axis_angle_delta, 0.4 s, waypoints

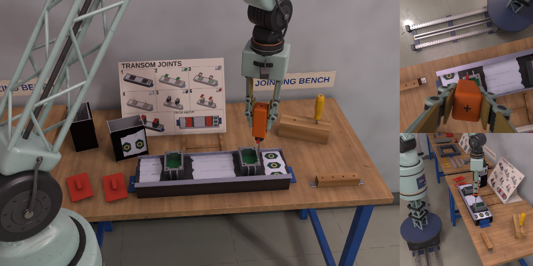R 731 -104 281, 0 0 -100, -37 93 0, 41. Base. Camera -130 -600 993, 60 52 -61, 64 -77 -3

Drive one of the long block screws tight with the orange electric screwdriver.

position: 0.1 0.0 -0.3; rotation: -0.34 0.94 0.04 0.3; gripper: 3.2
base: 0.0 0.0 0.0
